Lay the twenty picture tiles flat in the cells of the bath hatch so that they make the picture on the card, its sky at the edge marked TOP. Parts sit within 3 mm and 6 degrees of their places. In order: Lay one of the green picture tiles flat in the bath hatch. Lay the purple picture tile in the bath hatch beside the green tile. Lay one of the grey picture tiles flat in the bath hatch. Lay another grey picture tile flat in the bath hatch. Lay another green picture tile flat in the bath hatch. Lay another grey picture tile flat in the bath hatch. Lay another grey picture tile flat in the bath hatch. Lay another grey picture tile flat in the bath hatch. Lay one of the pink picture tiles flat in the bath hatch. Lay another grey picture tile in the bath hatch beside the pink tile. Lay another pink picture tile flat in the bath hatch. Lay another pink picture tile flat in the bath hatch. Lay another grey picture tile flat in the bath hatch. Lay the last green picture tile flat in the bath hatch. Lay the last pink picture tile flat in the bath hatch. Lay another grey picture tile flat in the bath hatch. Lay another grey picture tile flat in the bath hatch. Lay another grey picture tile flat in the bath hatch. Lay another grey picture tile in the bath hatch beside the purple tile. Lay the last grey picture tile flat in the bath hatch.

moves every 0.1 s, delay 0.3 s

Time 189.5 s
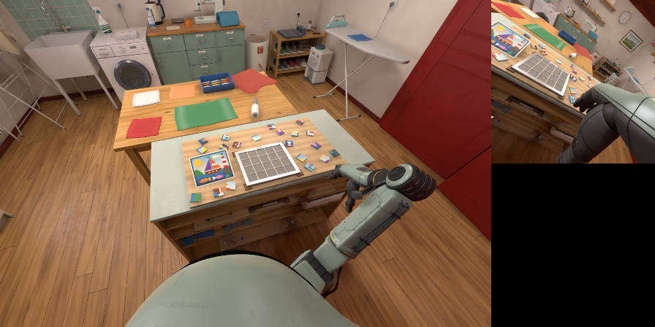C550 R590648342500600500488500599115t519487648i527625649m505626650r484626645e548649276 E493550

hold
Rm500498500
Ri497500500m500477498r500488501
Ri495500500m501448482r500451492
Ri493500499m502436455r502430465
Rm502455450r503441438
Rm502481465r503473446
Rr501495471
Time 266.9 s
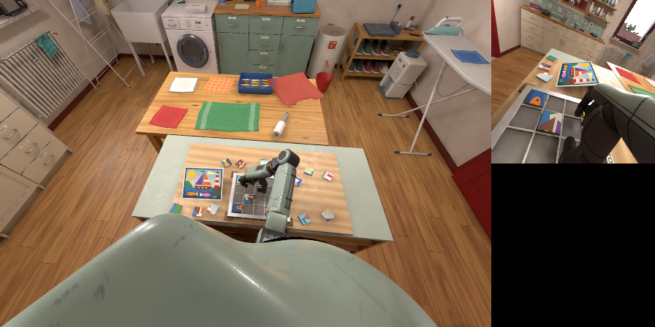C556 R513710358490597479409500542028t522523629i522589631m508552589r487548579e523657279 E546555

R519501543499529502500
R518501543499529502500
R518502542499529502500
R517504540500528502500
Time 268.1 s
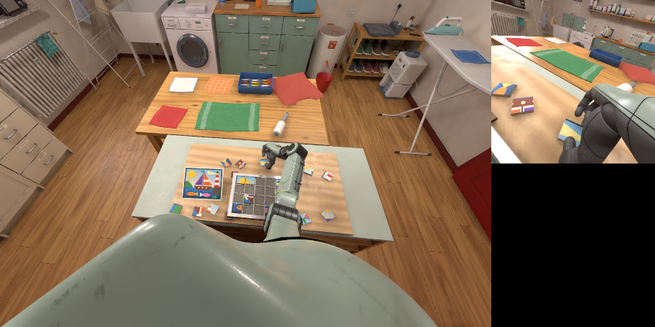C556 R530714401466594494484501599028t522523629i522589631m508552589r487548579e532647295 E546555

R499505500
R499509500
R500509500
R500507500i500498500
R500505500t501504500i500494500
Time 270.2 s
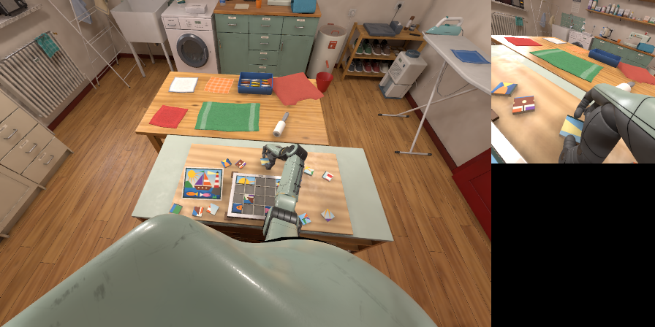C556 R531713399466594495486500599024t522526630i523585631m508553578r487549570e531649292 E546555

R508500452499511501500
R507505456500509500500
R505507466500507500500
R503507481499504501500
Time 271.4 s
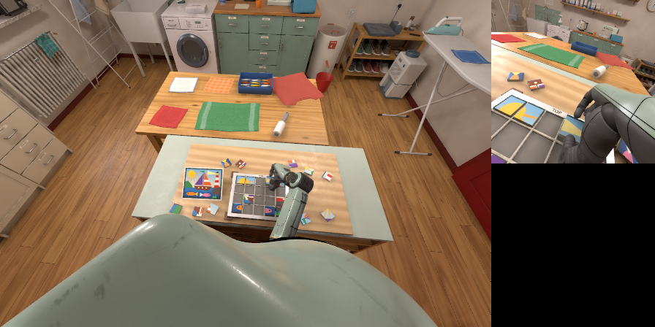C556 R536711369466594503510500600024t523526629i523585631m508554576r487552568e521663259 E546555

R501507500t500508498i501492497m500500499
R500505500t500503499i500497499m500500499
R500502500t500499500i500501500m500500501
Rm500500501
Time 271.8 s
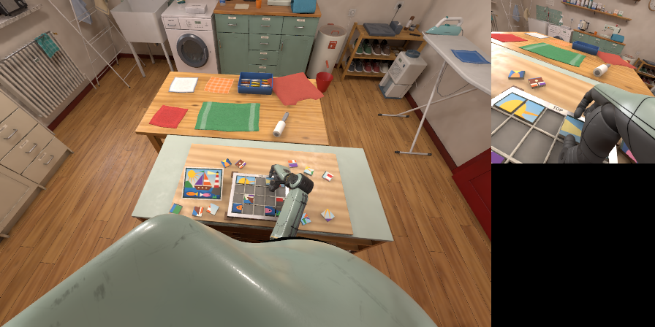C556 R536714368465594503509501600024t523526629i523585631m508554576r487552568e521663259 E546555

Rt500498500i500501500
Ri500502500r500500501
Rt499498500i499504500m500499506r500498505
Rm500498509r500499506
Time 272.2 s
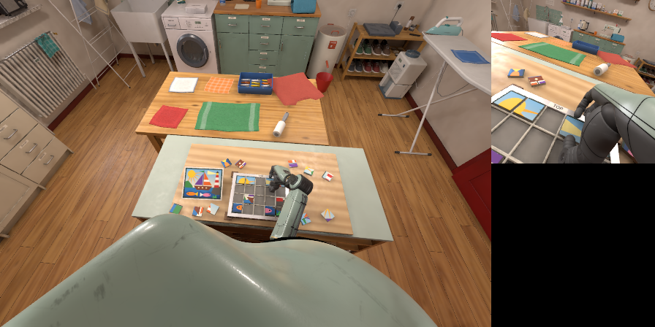C556 R536715369465594503509500600025t523525629i523585631m508554577r487552568e521663259 E546555

R500498500t500500499m500499508r500499506
R501495501m500500505r500498505
R506492506500499499500m500501503r500498504
R514490513500498499500m500500503r500499504
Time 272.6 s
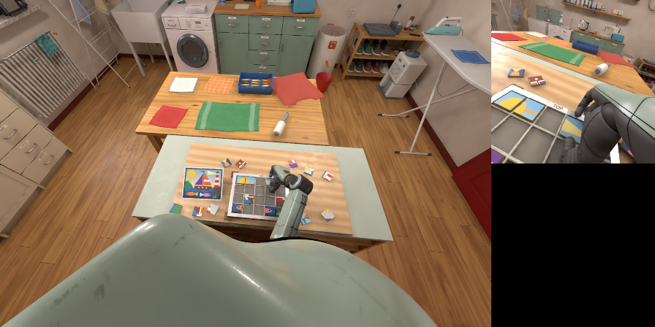C556 R536715368465594503509500600028t522523629i522589631m508552584r487551573e521663259 E546555

R525490523500496498500m500500502
R533492532500494497500r500500502
R537495536500493497500m500500501
R538498534500493497500
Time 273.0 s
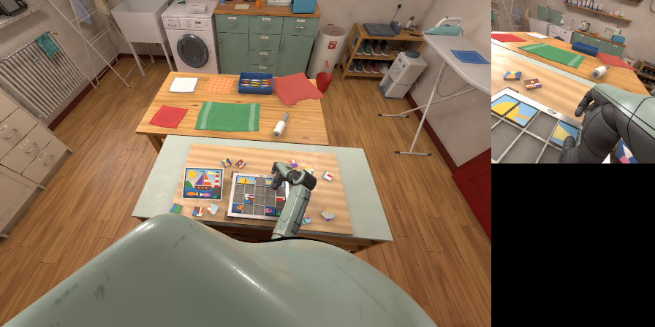C556 R540712373466594502507500600028t522524629i522589631m508552588r487549578e523662263 E546555

R533499530500494497500
R528501525501495497500
R525502523501496497500
R521504520500496497500
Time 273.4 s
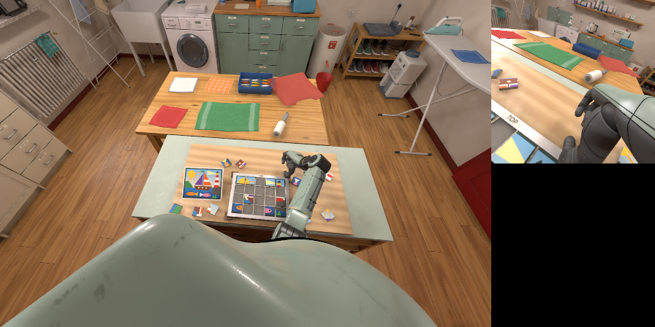C556 R556710387470595498496501600028t522524629i522589631m508552589r487549580e535653281 E546555

R518506517501497497500
R513507511501498498500
R507506505
R502504501
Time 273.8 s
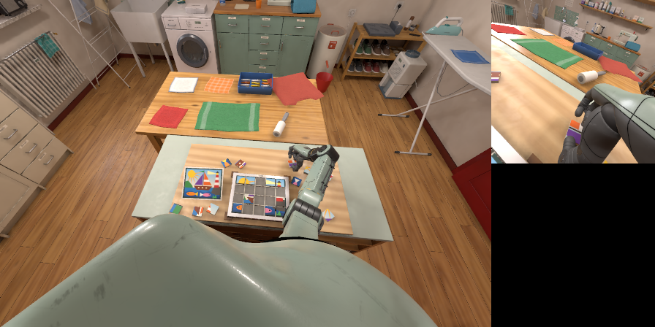C556 R567712397473596496488501599028t522524629i522589631m508552590r487549580e546641296 E546555

hold
hold
hold
hold
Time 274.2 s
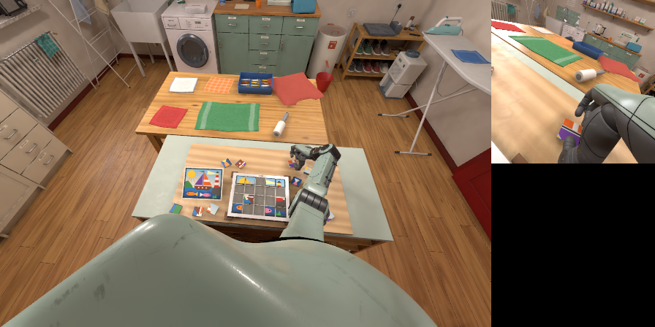C556 R570714399474597496487500599028t522524629i522589631m508552590r487549580e550635302 E546555

R500505500
R500509499
R500509499
R500508500t500502500i500499499
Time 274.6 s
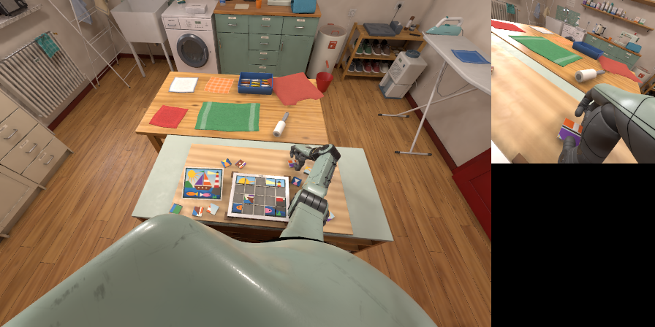C556 R570714399474597497487500599028t522524629i522589631m508552590r487549580e550636301 E546555

R500505500t500505500i501496499
R500502500t500508500i501493500
Rt500504500i501490500
Rt500499500i500499500
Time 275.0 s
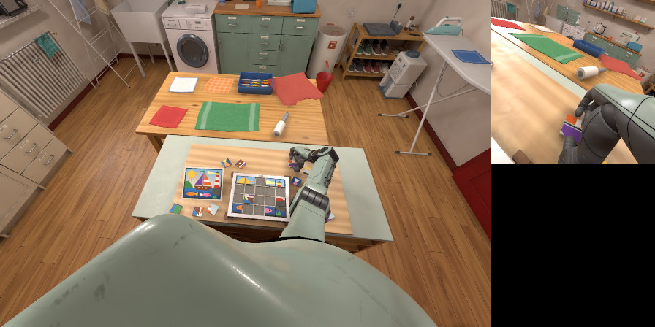C556 R570718399474597496487500599027t522525629i522589630m508552590r487549580e551634303 E546555

R500501500t500504498i500496498m500500498r500500498
Rt500509497i501493496m500500496r500500496
Rt500510497i501492497
Rt501511497i502490497m500500496r500500496
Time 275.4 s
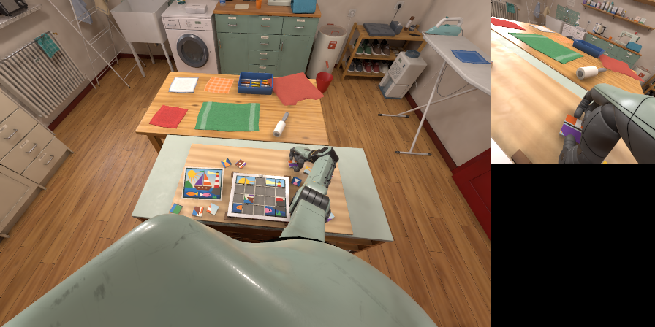C556 R570718399474597497487500599024t522526629i522585631m508552589r487549580e551634303 E546555

Rm500500496r500500497
R500496500m500500496r500500497
R500491500500501500500m500500496r500501497
R498486498500503500500
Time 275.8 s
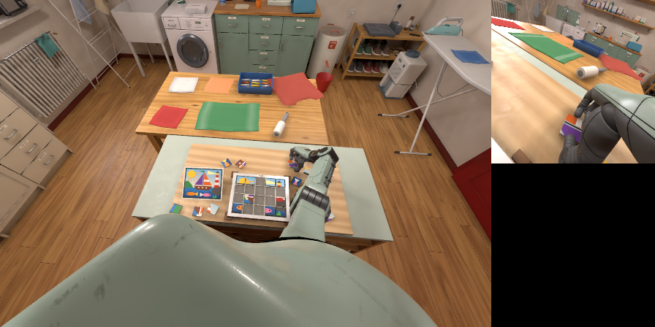C556 R570718399474597497487500599023t522527629i523586631m508552584r487549575e551634303 E546555

R495483496500505500500m500500496r500501497
R492486493500509500500
R489490490500512500500i501490496m500501497r500501497
R487493488500513500500
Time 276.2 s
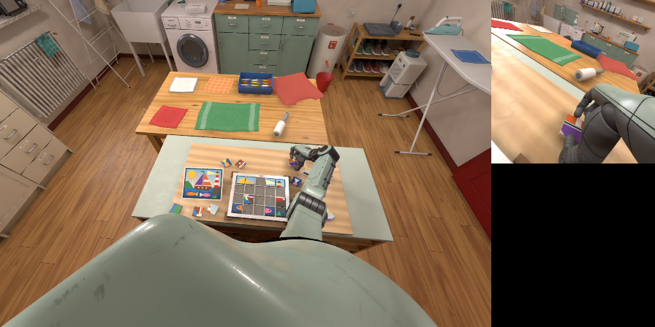C556 R569714398474597497491500600023t523527629i523585631m508552580r487550571e549637300 E546555

R487493489500513501500
R484496486500517501500
R480498482499521500500
R476500480499523500500
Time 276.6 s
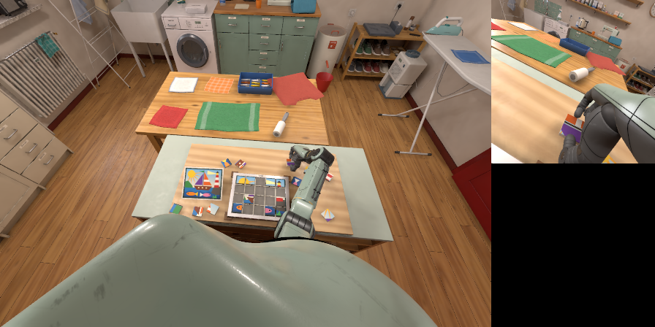C556 R564709394475597502509500600024t523527629i522585631m508553576r487551568e540648289 E546555

R476500480500524500500
R477500480500524500500
R477500481500524500500
R477501481500524500500
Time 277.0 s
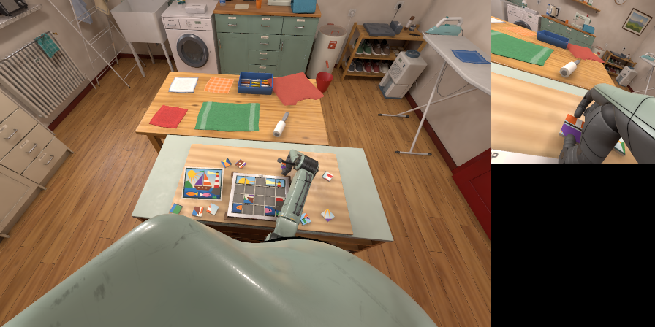C556 R555708387476597510540501591024t523527629i522585631m508553576r487551568e528658275 E546555

R477501480499523500500
R477501480499523500500
R476501480499525500500
R475501479499525500500
